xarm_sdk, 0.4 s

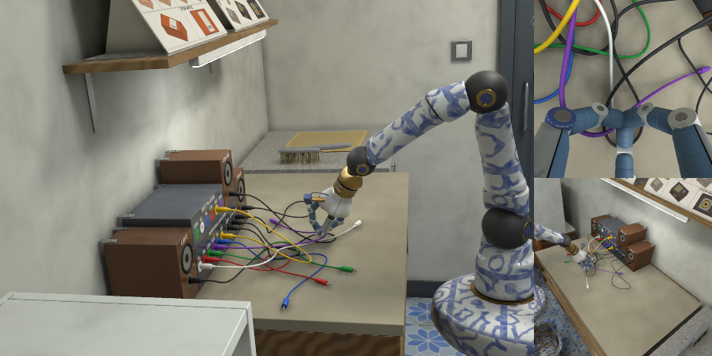R 529 6 40, 53 -15 -83, 15 -95 27, 0, tips 0 -6 134, 5 3 135, -6 6 134. Base. Camera 76 1474 687, 35 -89 -30, -93 -34 -8
arm.set_servo_cartesian([528.8, 6.4, 39.7, 162.0, -28.8, 18.0])
arm.set_gripper_position(0)
arm.move_thumb(0.0, -6.4, 134.1)
arm.move_index(4.9, 3.3, 134.7)
arm.move_middle(-6.2, 5.6, 134.5)
base.move(0.0, 0.0, 0.0)

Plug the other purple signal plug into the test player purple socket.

arm.set_servo_cartesian([488.1, 38.8, 37.8, 162.4, -28.1, 17.8])
arm.move_thumb(0.0, 1.2, 129.3)
arm.move_index(-3.4, -2.2, 127.1)
arm.move_middle(2.4, -1.5, 127.7)
base.move(0.2, 0.0, 0.0)
